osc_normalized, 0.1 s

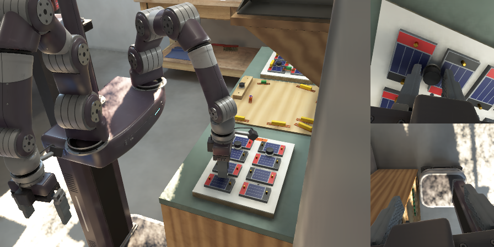R 102 -423 158, 0 1 -100, -99 -17 0, 94. L 418 -17 54, 0 0 -100, -19 98 0, 34. Base. Camera 680 -792 782, -37 75 -56, 91 40 -7

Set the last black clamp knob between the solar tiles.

[0.000, 0.000, 0.000, 0.000, 0.000, 0.000, -1.00, -0.015, 0.077, 0.048, -0.013, 0.001, 0.106, 0.27, 0.000, 0.000, 0.000]
